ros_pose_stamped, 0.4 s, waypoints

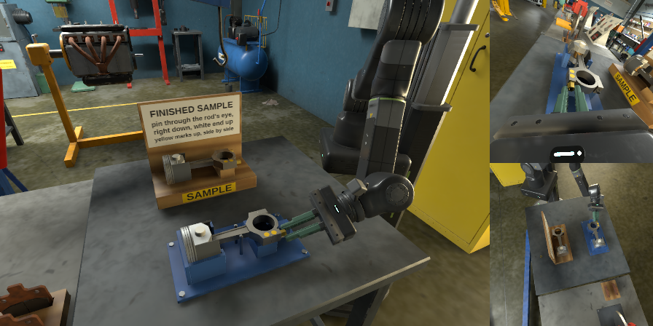R 312 596 54, 88 32 -34, 45 -79 42, 12. Base. Camera 349 1003 465, 12 -85 -52, -99 -14 1
pose: {position: {x: 0.3121, y: 0.5960, z: 0.0540}, orientation: {x: 0.755, y: 0.320, z: 0.572, w: 0.034}}
gripper: {position: 0.0121}
base: {forward: 0.0000, left: 0.0000, turn_left: 0.000}

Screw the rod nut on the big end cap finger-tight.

pose: {position: {x: 0.3127, y: 0.5929, z: 0.0538}, orientation: {x: 0.786, y: 0.263, z: 0.553, w: -0.078}}
gripper: {position: 0.0073}
base: {forward: 0.0000, left: -0.0001, turn_left: 0.000}
